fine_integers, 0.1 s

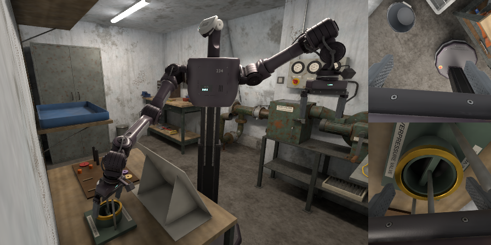R 608 -412 900, -8 -29 -96, 97 -26 0, 110. L 500 376 1266, 0 0 -100, 0 -100 0, 110. Base. Camera 1223 -33 1410, -96 -11 -25, -12 99 0
60814,-41155,90012,23314,17870,-3534,11000,49998,37641,126605,31395,-2,-32,11000,0,0,0

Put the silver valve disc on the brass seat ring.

60799,-40938,94269,23050,18159,-3543,7000,49952,37628,126603,31398,-3,-23,11000,-13,3,0
